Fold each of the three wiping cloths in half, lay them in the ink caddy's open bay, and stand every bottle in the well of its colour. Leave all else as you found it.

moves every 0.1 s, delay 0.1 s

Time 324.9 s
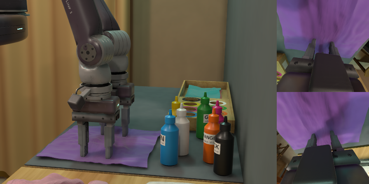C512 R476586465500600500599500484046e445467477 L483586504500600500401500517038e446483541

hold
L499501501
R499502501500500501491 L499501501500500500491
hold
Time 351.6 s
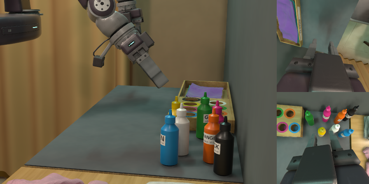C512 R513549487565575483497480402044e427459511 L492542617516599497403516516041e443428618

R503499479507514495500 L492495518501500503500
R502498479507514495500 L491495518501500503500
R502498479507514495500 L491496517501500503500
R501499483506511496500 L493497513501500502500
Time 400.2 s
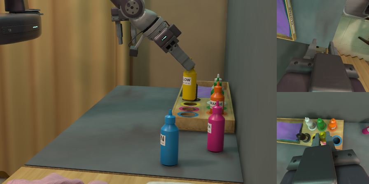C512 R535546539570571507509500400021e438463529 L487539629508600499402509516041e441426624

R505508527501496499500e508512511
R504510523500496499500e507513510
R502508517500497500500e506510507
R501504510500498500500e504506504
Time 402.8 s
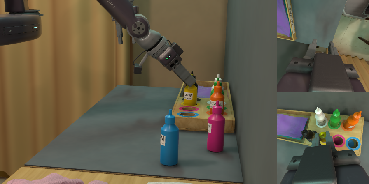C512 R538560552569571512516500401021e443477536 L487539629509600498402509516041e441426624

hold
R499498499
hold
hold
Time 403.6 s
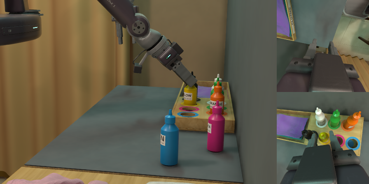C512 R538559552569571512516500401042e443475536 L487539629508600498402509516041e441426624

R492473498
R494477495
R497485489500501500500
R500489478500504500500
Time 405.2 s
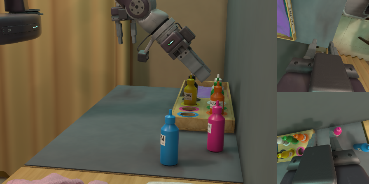C512 R540545495569571488482501402042e443466512 L487539629509600498402509516041e441426624

R504507467499506499500
R503508480
R503509492
R503513497
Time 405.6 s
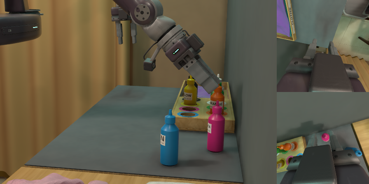C512 R542549477568571481472501404042e446472506 L487539629509600499402509516041e441426624

R503517499
R503520499
R501522500
R500517500
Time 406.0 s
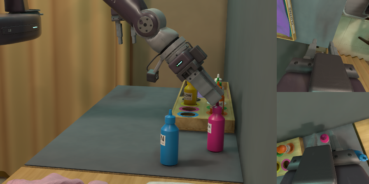C512 R544556476568571481472500404042e448479505 L487539629509600499402509516041e441426624

R499511500
R499505500
hold
hold
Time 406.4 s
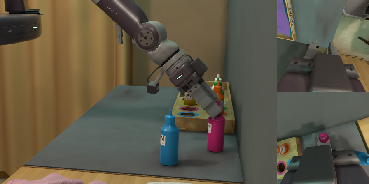C512 R545562476568571481472500404042e449484505 L487539629509600499402509516041e441426624

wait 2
R498499500500500500494
hold
R499498500500500500494
hold
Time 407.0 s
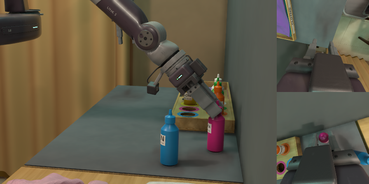C512 R544562476568571481472500404036e449484505 L487539629509600499402509516041e441426624

R499499500500500500494
hold
R498500500500500500494
hold
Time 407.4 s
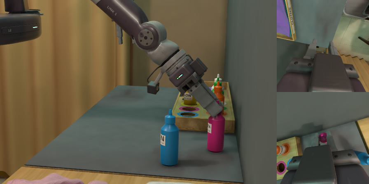C512 R545562476568571481472500404025e449484505 L487539629509600499402509516041e441426624

R499501500501500500494
hold
hold
hold
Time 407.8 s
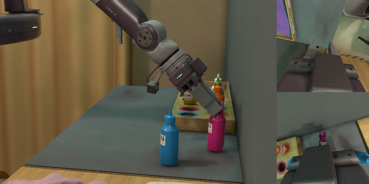C512 R544562476568571481472501404021e449484504 L487539629509600499402509516041e441426624

R499495501
R499488501
R499478502
R497474505
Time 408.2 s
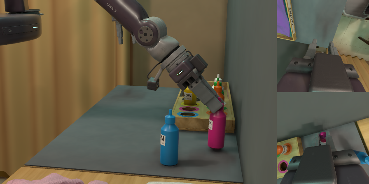C512 R545559476568571481472501404021e449482505 L487539629508600499402509516041e441426624

R496474509499499500500
R494479514499498500500
R491482524500496500500
R488483533500495500500
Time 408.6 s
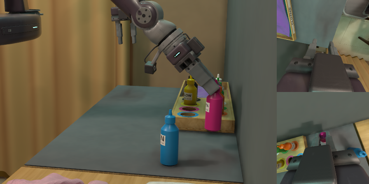C512 R543550481568571482474500403021e447472507 L487539629508600499402509516041e441426624

R486486540500494500500e488481517
R486490544500493500500e487487519 Le502501500
R488494544500492500500e490492518
R492496543500492500500e492496517
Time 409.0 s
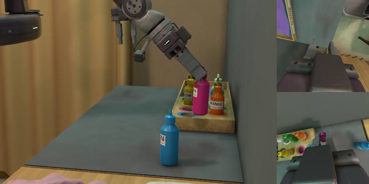C512 R537545498570571488483500401021e442464514 L487539629508600499402509516041e441426624

R493501543501492500500e493502517 Le502500500
R494501543501492500500
R496500542501492500500
R498503539500493500500
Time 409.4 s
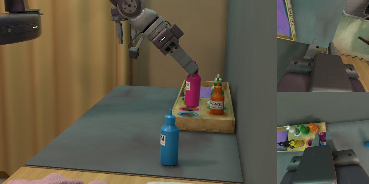C512 R534545516570571496494500400021e438463521 L487539629508600499402509516041e441426624

R501503534500494500500
R501506530500494500500
R501508527500495500500
R501510524501496500500
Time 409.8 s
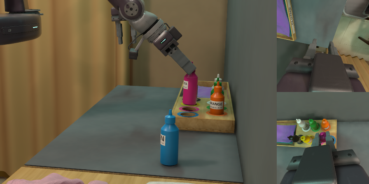C512 R535547530570571502503500400021e438464526 L487539629508600499402509516041e441426624

R501508517501497499500
R500506510500498499500
R499502505
hold
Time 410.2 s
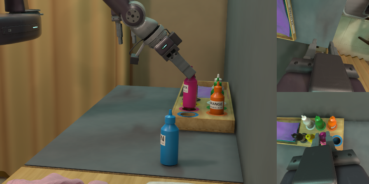C512 R536551536570571505507501400021e439469529 L487539629509600498402509516041e441426624

hold
hold
R500499500
R500501500
R499503500
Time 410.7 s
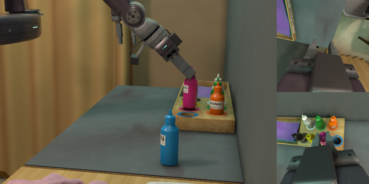C512 R536551536570571505507501400021e439469529 L487539629509600498402509516041e441426624

R498504500
R499505500
R499507500
R498509500
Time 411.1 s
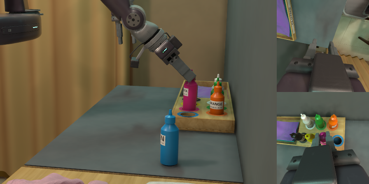C512 R536554536570571505507501400021e440470530 L487539629509600498402509516041e441426624

R498510500
R499508500
R499506499
R498504499
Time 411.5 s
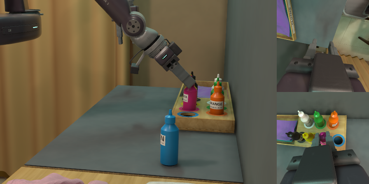C512 R536558537570571505507501400021e441474530 L487539629509600498402509516041e441426624

R498503500
R499501500
hold
hold
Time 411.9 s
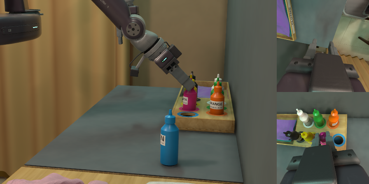C512 R536560537570571505507501400021e440476530 L487539629509600498402509516041e441426624

hold
R499499500500499500521
R499498500
hold
hold
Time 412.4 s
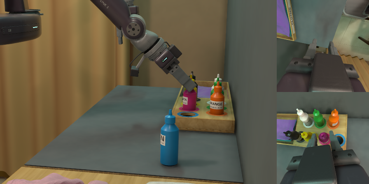C512 R536560537570571506508500400042e439478530 L487539629508600498402509516041e441426624

hold
hold
R497492499e501490500 Le500501500
R495483499e499482500 Le499501500
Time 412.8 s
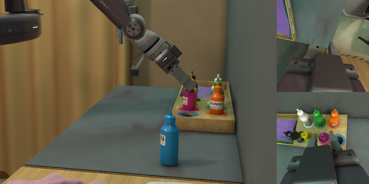C512 R536560537570571506508500400042e439478530 L487539629509600498402509516041e441426624

R494475499e496477499 Le499501500
R492473498e494476499 Le499501500
R492477496500501500500e492481498
R492484492e492488497
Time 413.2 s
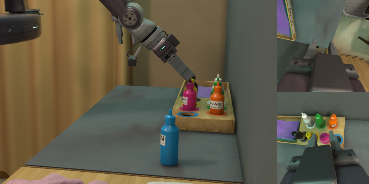C512 R534551536571571506508500400042e437469529 L487539629509600498402509516041e441426624

R491490482500503500500e492491493 Le500500500
R489493471500506500500
R488494459500508500500
R487495451500509500500
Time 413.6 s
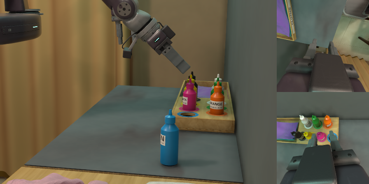C512 R530546529571571502503500400042e433463527 L487539629508600498402509516041e441426624

R486497447500510501500
R486497445500511500500
R486498445500511500500
R487499447500510500500
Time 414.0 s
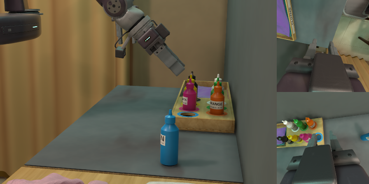C512 R525544508570571492488501401042e429462519 L487539629508600498402509516041e441426624

R487500447500510500500
R487501446500511500500
R487503444499511500500
R486504443499511500500
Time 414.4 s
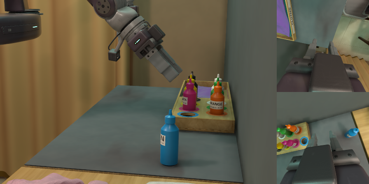C512 R520544486568571482474501404042e426464512 L487539629509600498402509516041e441426624

R487505445500511500500
R488505450500510500500
R489506459499508500500
R491506470499506500500
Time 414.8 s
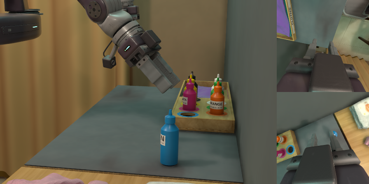C512 R516547464564571472459501409042e427466504 L487539629509600499402509516041e441426624

R495508482
R497510492
R499513496
R501517498
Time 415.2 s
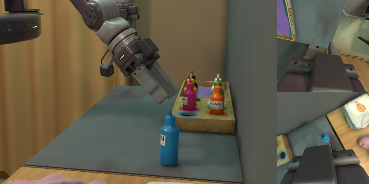C512 R514550455563571468455500411042e428469500 L487539629509600499402509516041e441426624

R502521499
R503521499
R502517499
R501511500
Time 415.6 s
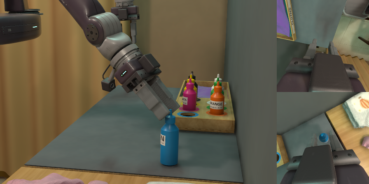C512 R516559454563571468455500411042e429477499 L487539629509600499402509516041e441426624

R500505500
hold
hold
hold
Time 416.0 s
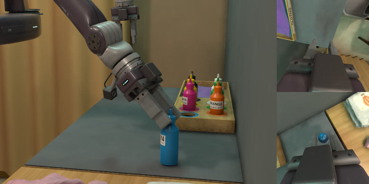C512 R516562454563571468455500411042e430481499 L487539629509600499402509516041e441426624

hold
hold
R499499501
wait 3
R499499500500501500494
hold
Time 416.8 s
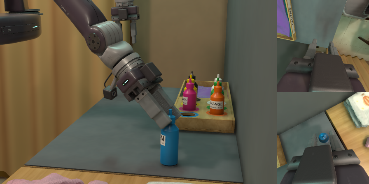C512 R516562454563571468454500411042e430480499 L487539629509600499402509516041e441426624

R499499501500500500494
R498499501
R498498500500500500494
hold
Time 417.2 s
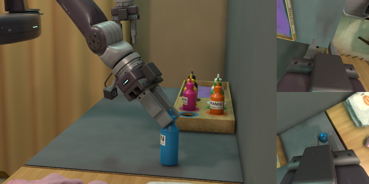C512 R516562455563571468454500411026e431479499 L487539629509600499402509516041e441426624

R499500500500500500494
hold
R499501500500500500494
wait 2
R499495500
